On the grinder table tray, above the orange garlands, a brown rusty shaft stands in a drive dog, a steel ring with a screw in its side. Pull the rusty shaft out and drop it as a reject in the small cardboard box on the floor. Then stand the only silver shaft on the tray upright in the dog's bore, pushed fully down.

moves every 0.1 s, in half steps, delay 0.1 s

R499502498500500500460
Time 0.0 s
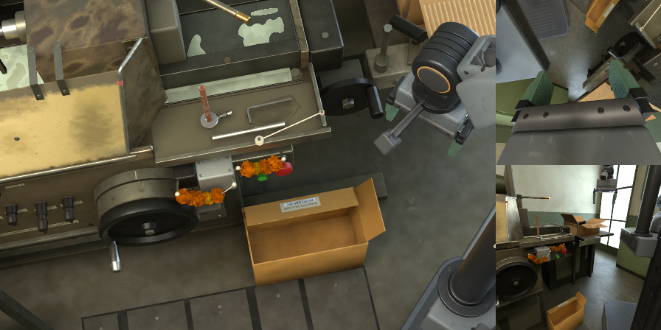C567 R545779381500600500418499558094e605693331

R490504499497502503460
R477506502493506511460
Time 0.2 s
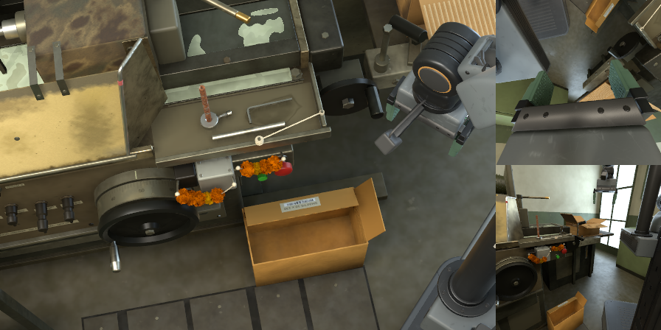C567 R545779381499600500418499558094e605693331

R459506505488508520500
R446508508486512527500
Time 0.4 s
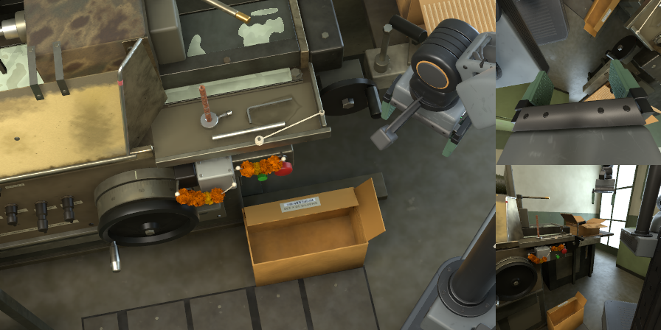C567 R542779381494600497420497560092e604693332

R441508511484514529463
R441506513483516531500
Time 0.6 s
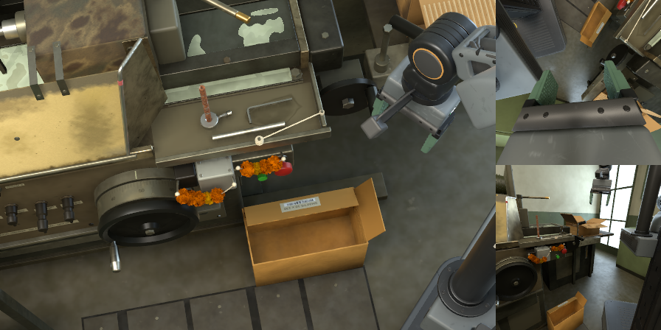C567 R536780382483598492424492564074e602694334

R441508513483516531500
R441506513483516531500
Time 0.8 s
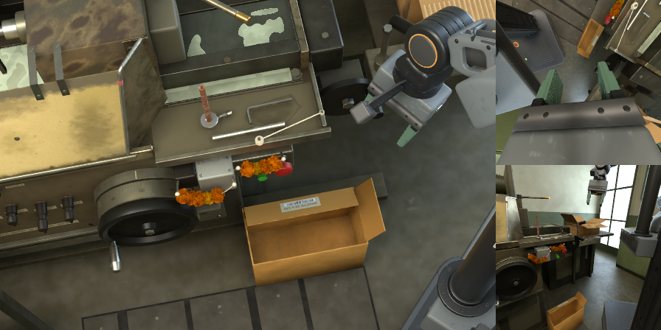C567 R530780384471595487429488569056e600694337

R441506513483516531500
R441506513483516531500
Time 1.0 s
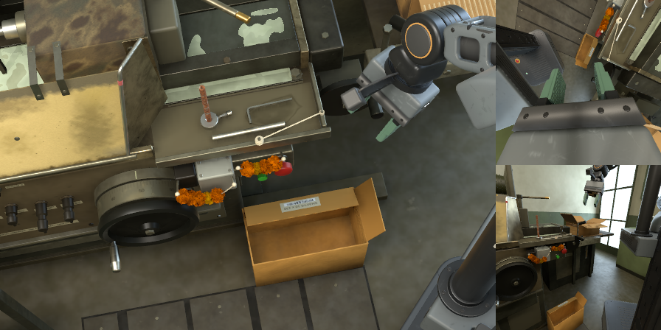C567 R522781386457589482436484575050e596696341

R440504515483516531500
R440504515485516531500
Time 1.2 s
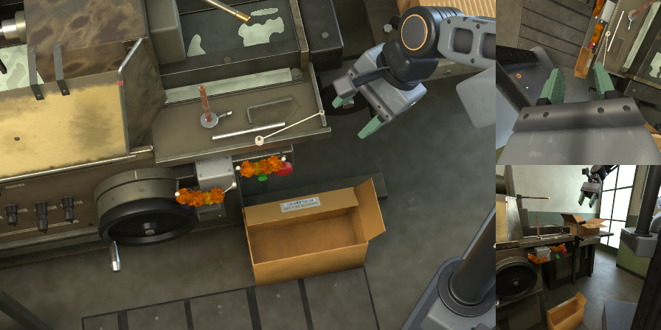C567 R518781387449584480441483579050e594696342

R440504515485516531500
R442502515483516531500
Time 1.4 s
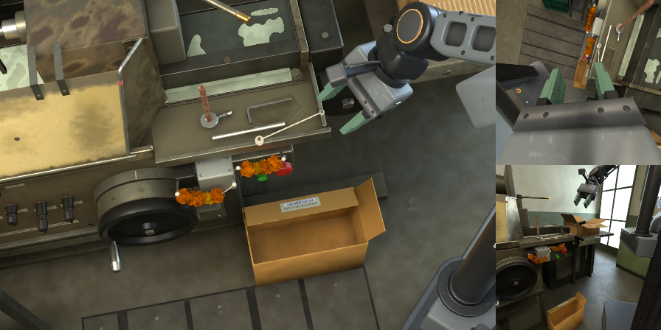C567 R511781389439576479448481583050e592698346

R441502517483518531500
R443502518483518531500
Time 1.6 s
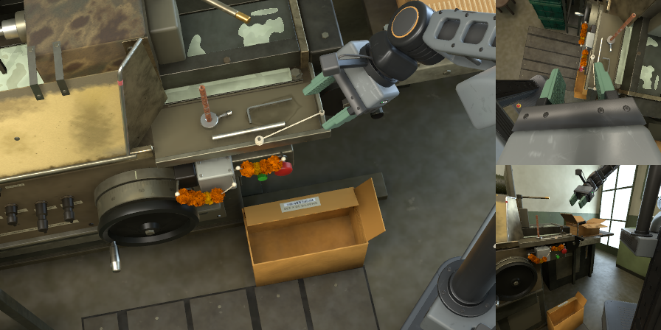C567 R505781391429567479456481588050e589699349

R444502516485518531500
R444504516485518531500
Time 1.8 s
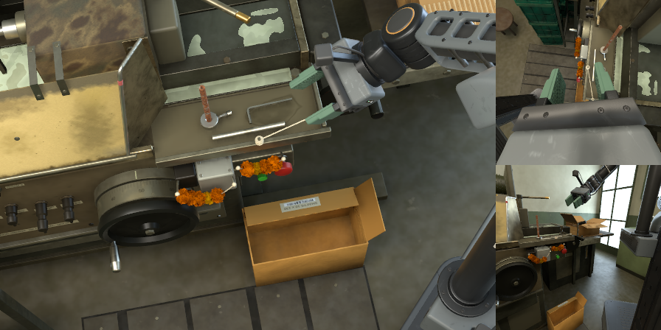C567 R499782394421557480464482592050e586701352

R444504516485518531500
R444502516486518529500
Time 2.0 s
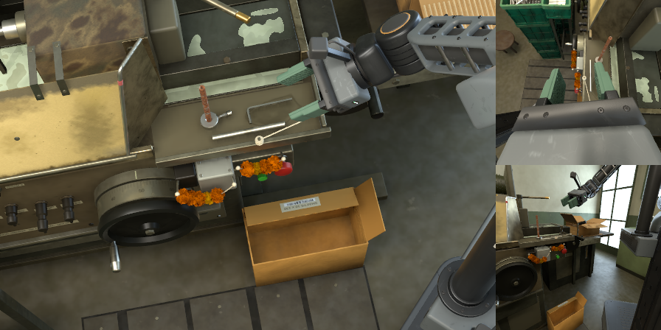C567 R494782396413547483472483595050e583704355

R446502516486518529500
R448502517485520531500
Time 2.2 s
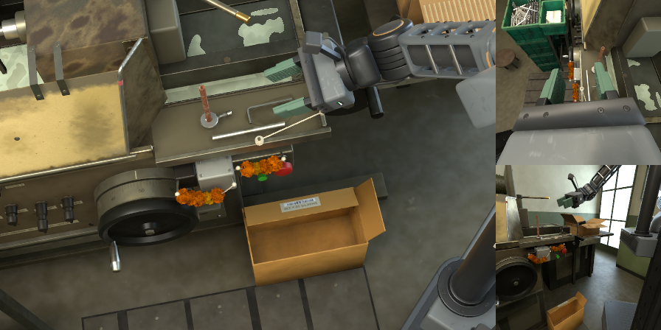C567 R488782398408537487481486597050e579707357

R450502517485520531500
R452502516488520530500
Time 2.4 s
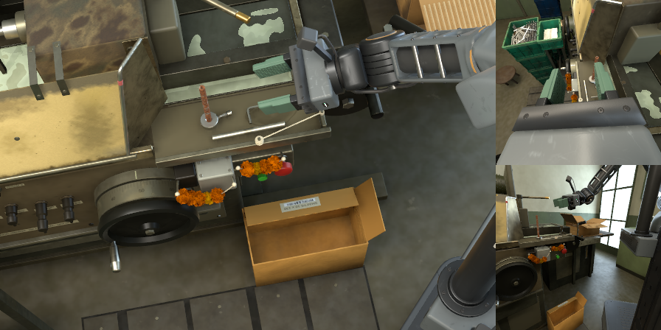C567 R482782400403525492489490599050e575710360

R457502515488520528500
R461502514489520526500
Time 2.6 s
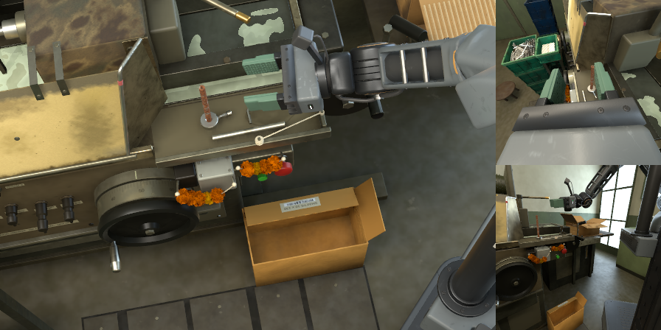C567 R477782402401514498498494600050e571713361

R468502510492516521500
R479502507496512514500
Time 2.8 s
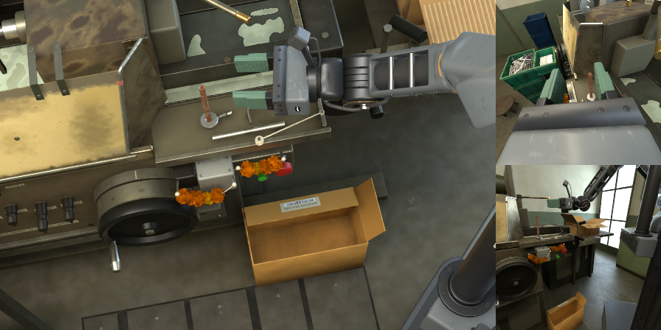C567 R473782404400505505505498600050e567717362

R489502503498508508500
hold
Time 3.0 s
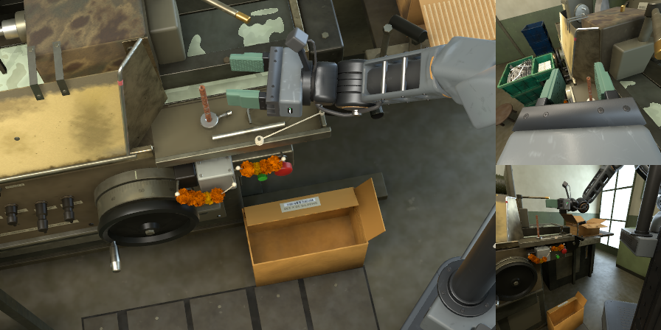C567 R472782405400501509509499600050e565719362

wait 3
R497504497
R495504496
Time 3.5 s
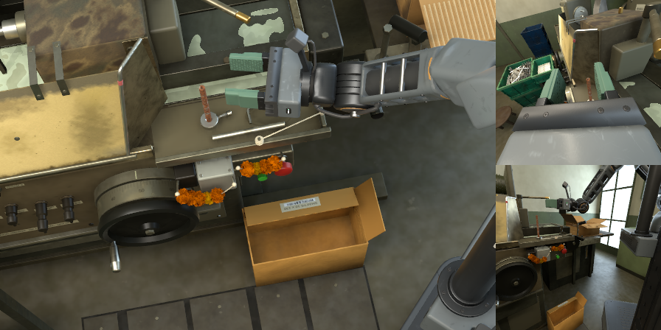C567 R472782405400500510510500600050e565719362

R495504496
hold
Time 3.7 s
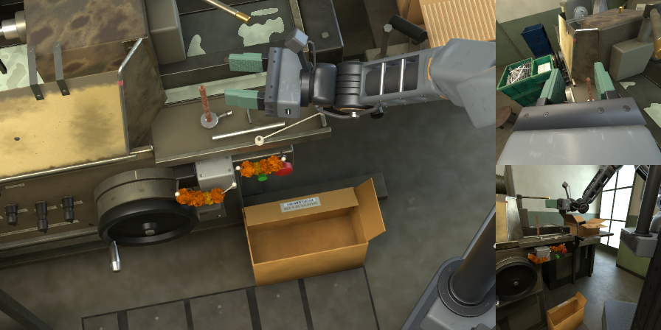C567 R471782404400500510510500600050e564719362

hold
hold
R499508498
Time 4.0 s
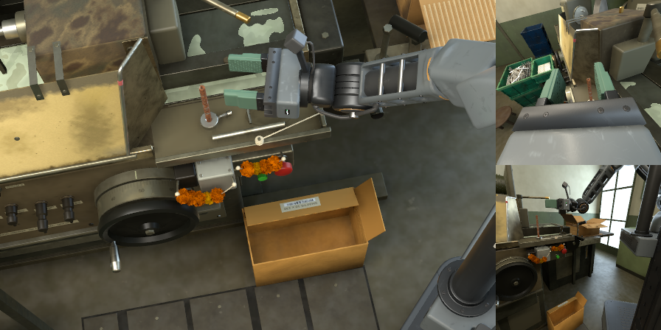C567 R471782404400500510510500600050e564719362

R499520498e508518510
R499536498e508536510
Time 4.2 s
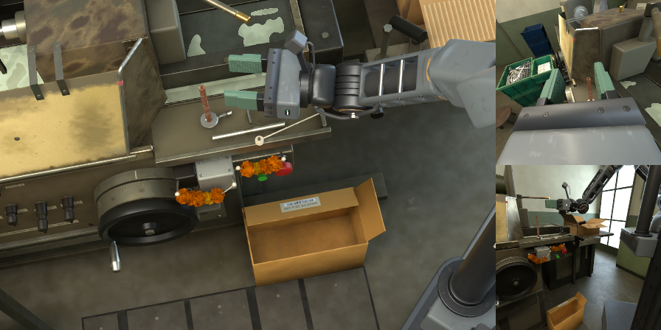C567 R471784404400500510510499600050e564721362

R497550497e507546512
R496552499e505548514
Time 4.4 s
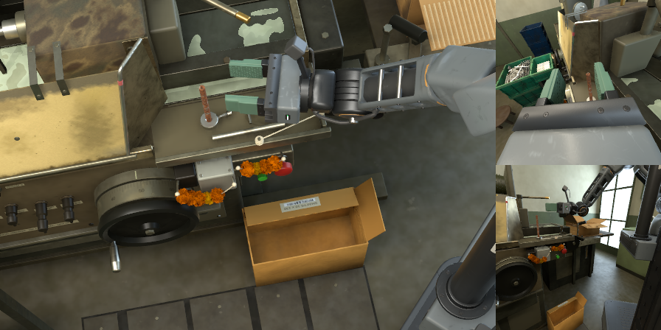C567 R471788404400500510510500600050e564723362

R498550499e505546514
R499544498e507542512
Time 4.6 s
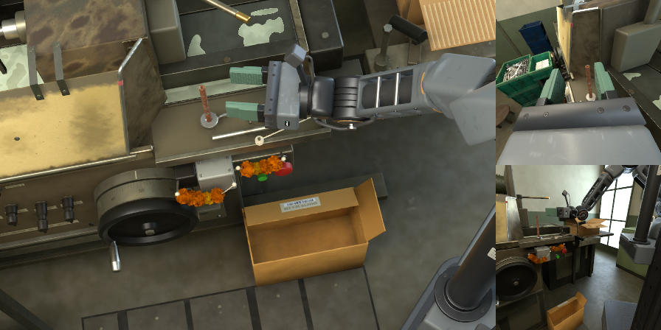C567 R471794404400500510510500600050e564728363

R499540498e509538511
R499536498e510538509
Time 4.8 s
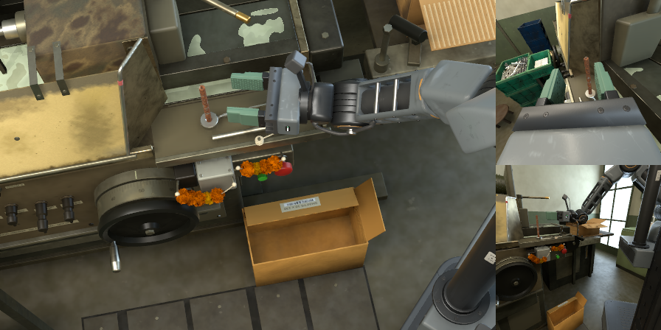C567 R471798404400500510510500600050e564733363

R498528499e513532506
hold
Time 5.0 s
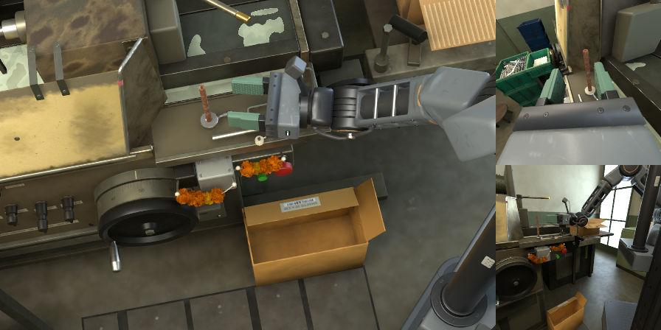C567 R471802404400500510510500600050e564739362

hold
hold
